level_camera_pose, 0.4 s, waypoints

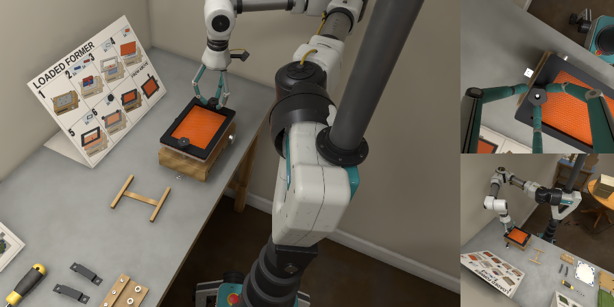R 18 797 910, 0 100 -1, -41 0 -91, 36, tips 0 -25 199, 20 12 200, -21 13 200. Base. Camera 930, 7 75 66, 100 -9 0
R504699477500600499459500409036t500500500i500500500m500500500 B500500500

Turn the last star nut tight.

R504699478500600500563500423039t500499500i502501500m499501500
